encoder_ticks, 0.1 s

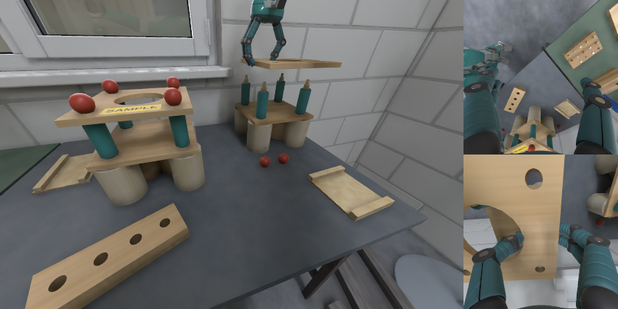R joints 76 81 -56 71 94 -96 -55, 505 -494 277, 1 2 -100, 45 89 2, 49, tips 0 -33 145, 12 33 146, -12 33 146. L joints 110 88 -95 108 -72 82 61, 429 332 294, 0 0 -100, 94 34 0, 126, tips 0 75 146, 12 -74 147, -12 -74 147. Torso joints 475. Base. Head -43 34. Camera 173 -61 305, 60 -56 -57, -68 -73 0
2918,2972,1416,2855,3119,955,1419,49,0,-33,145,12,33,146,-12,33,146,3300,3047,970,3282,1225,2986,2737,126,0,75,146,12,-74,147,-12,-74,147,475,0,0,2048,1558,2440

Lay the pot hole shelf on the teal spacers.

2940,2918,1407,2777,3087,950,1391,34,0,6,128,12,1,136,-12,1,136,3301,3048,971,3284,1225,2986,2738,126,0,75,146,12,-74,147,-12,-74,147,475,0,0,2048,1560,2440
